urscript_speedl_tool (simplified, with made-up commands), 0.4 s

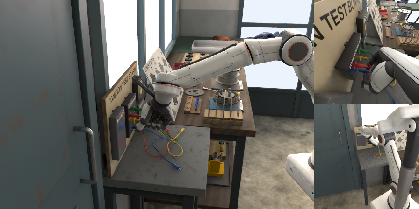R -73 627 1144, -51 86 -3, 31 22 92, 4, tips 24 49 154, 25 86 157, 9 61 105, -14 57 93, -30 55 85. Base. Camera 724, 0 41 91, 100 1 0

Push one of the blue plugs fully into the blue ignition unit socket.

speedl(in_tool([0.000, 0.000, 0.000, 0.00, 0.00, 0.00]), a=5)
rq_move(255)
set_thumb([0.000, 0.009, 0.002])
set_index([0.003, -0.016, 0.001])
set_middle([0.000, 0.000, 0.000])
set_ring([0.000, 0.000, 0.000])
set_little([0.000, 0.000, 0.000])
set_base([0.000, 0.000, 0.000])
